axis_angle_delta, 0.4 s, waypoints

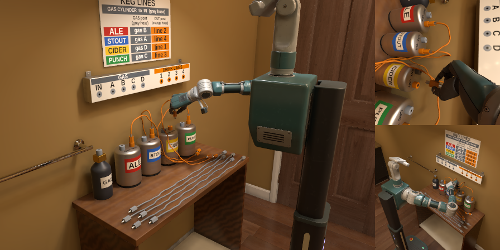R 628 -299 294, 55 -46 -69, 66 75 4, 5, tips 14 32 124, 16 60 124, 7 46 63, -10 43 56, -22 42 51. Base. Camera -152 961 727, 46 -83 -32, -87 -49 1

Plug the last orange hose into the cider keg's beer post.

position: 4.0 -3.4 -3.5; rotation: -0.76 -0.42 0.50 5.8; gripper: 0.0; thumb: 0.6 3.3 -1.6; index: 0.6 -3.0 -1.5; middle: 0.0 0.0 0.0; ring: 0.0 0.0 0.0; little: 0.1 -0.1 0.1
base: -0.1 0.1 0.0
